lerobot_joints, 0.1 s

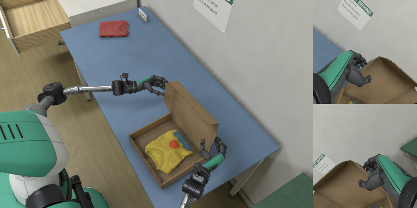R joints 66 53 -49 92 59 -17 91, 704 -175 265, 44 88 -17, 90 -43 8, 40, tips 15 19 124, 20 75 126, 4 74 125, -12 75 122, -27 77 109. L joints 61 53 -46 103 26 -26 123, 684 156 267, 53 -83 -17, -85 -53 -8, 40, tips 15 -20 124, 21 -74 126, 4 -74 125, -13 -75 121, -28 -77 109. Torso joints 199. Base. Camera 245 -504 1194, 31 52 -80, 87 -50 1
{"right_j1.pos": 65.6, "right_j2.pos": 53.2, "right_j3.pos": -49.3, "right_j4.pos": 92.4, "right_j5.pos": 59.0, "right_j6.pos": -16.8, "right_j7.pos": 91.3, "right_grip.pos": 42, "right_thumb_x.pos": 14.9, "right_thumb_y.pos": 19.2, "right_thumb_z.pos": 124.3, "right_index_x.pos": 20.5, "right_index_y.pos": 74.6, "right_index_z.pos": 125.6, "right_middle_x.pos": 3.9, "right_middle_y.pos": 74.5, "right_middle_z.pos": 125.1, "right_ring_x.pos": -12.5, "right_ring_y.pos": 75.3, "right_ring_z.pos": 121.5, "right_little_x.pos": -27.3, "right_little_y.pos": 77.0, "right_little_z.pos": 109.0, "left_j1.pos": 60.8, "left_j2.pos": 53.3, "left_j3.pos": -46.2, "left_j4.pos": 103.0, "left_j5.pos": 25.6, "left_j6.pos": -26.3, "left_j7.pos": 123.4, "left_grip.pos": 41, "left_thumb_x.pos": 15.4, "left_thumb_y.pos": -19.7, "left_thumb_z.pos": 124.1, "left_index_x.pos": 20.7, "left_index_y.pos": -74.2, "left_index_z.pos": 125.5, "left_middle_x.pos": 4.2, "left_middle_y.pos": -74.3, "left_middle_z.pos": 125.2, "left_ring_x.pos": -12.9, "left_ring_y.pos": -74.6, "left_ring_z.pos": 121.4, "left_little_x.pos": -27.7, "left_little_y.pos": -77.1, "left_little_z.pos": 109.4, "t1.pos": 198.6, "forward.pos": 0.0, "left.pos": 0.0, "turn_left.pos": 0.0}

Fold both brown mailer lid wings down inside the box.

{"right_j1.pos": 73.5, "right_j2.pos": 55.9, "right_j3.pos": -58.4, "right_j4.pos": 88.3, "right_j5.pos": 90.5, "right_j6.pos": -15.2, "right_j7.pos": 64.2, "right_grip.pos": 42, "right_thumb_x.pos": 15.0, "right_thumb_y.pos": 18.9, "right_thumb_z.pos": 124.3, "right_index_x.pos": 20.7, "right_index_y.pos": 75.4, "right_index_z.pos": 124.9, "right_middle_x.pos": 4.1, "right_middle_y.pos": 74.2, "right_middle_z.pos": 125.3, "right_ring_x.pos": -12.9, "right_ring_y.pos": 75.3, "right_ring_z.pos": 121.5, "right_little_x.pos": -27.2, "right_little_y.pos": 76.9, "right_little_z.pos": 108.9, "left_j1.pos": 68.4, "left_j2.pos": 57.3, "left_j3.pos": -54.6, "left_j4.pos": 100.4, "left_j5.pos": 40.2, "left_j6.pos": -20.0, "left_j7.pos": 114.1, "left_grip.pos": 41, "left_thumb_x.pos": 15.5, "left_thumb_y.pos": -19.9, "left_thumb_z.pos": 123.7, "left_index_x.pos": 20.8, "left_index_y.pos": -74.2, "left_index_z.pos": 125.5, "left_middle_x.pos": 4.2, "left_middle_y.pos": -74.1, "left_middle_z.pos": 125.2, "left_ring_x.pos": -12.8, "left_ring_y.pos": -75.2, "left_ring_z.pos": 121.3, "left_little_x.pos": -27.7, "left_little_y.pos": -77.7, "left_little_z.pos": 109.4, "t1.pos": 198.5, "forward.pos": 0.0, "left.pos": 0.0, "turn_left.pos": 0.0}
